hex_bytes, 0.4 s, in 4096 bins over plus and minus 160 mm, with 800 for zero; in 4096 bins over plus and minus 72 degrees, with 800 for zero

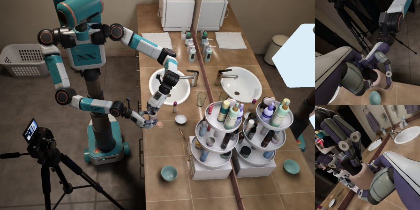R 28 1219 940, 88 30 38, 38 5 -92, 40, tips 15 16 122, 20 70 123, 3 72 123, -13 73 119, -28 67 107. L 23 1151 945, 0 100 0, 73 0 68, 22, tips 8 -31 120, 24 -67 122, 7 -70 123, -8 -28 65, -16 -31 56. Camera 1602, 3 76 65, 100 -4 0

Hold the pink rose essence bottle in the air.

8017FD803801800800B9D8008008008008008008008008008008008008008008008008077F87FF8023FDEA380F7FC7FB800800800800800800800800800800800800
